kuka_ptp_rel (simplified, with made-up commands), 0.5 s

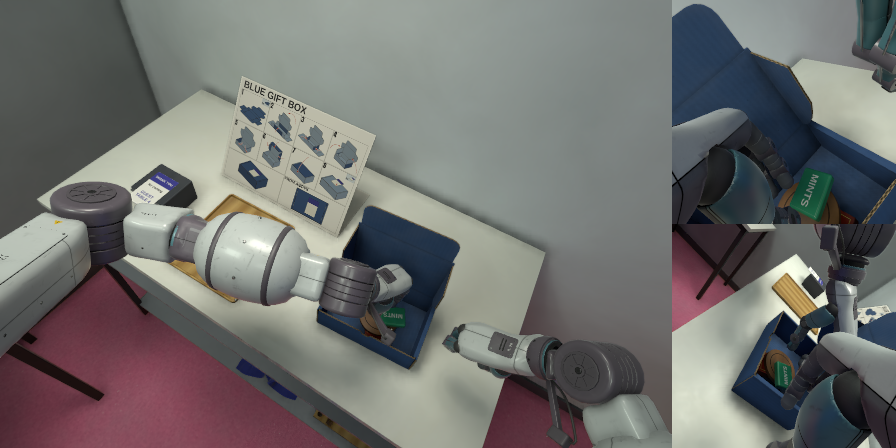R joints 59 58 -57 104 94 -59 -64, 634 -228 148, 25 2 -97, -3 100 1, 23, tips 21 28 153, 23 89 154, 8 54 93. L joints 71 31 -82 107 29 -73 66, 654 -35 100, 3 0 -100, -97 24 -3, 22, tips 21 -37 153, 30 -80 155, 6 -79 154. Torso joints 552. Camera 264 -98 883, 53 28 -80, 54 -84 7

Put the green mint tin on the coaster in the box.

R: PTP_REL {A1 -0.06, A2 -0.02, A3 -0.04, A4 -0.05, A5 0.01, A6 0.02, A7 -0.03}
R: GRIP(23.3)
L: PTP_REL {A1 2.55, A2 1.55, A3 -2.43, A4 -2.19, A5 7.13, A6 11.50, A7 -13.69}
L: GRIP(62.7)
L: SET_thumb({thumb_x -0.5, thumb_y 17.7, thumb_z 0.0})
L: SET_index({index_x 0.0, index_y -17.4, index_z 0.6})
L: SET_middle({middle_x 0.0, middle_y -17.1, middle_z -0.1})
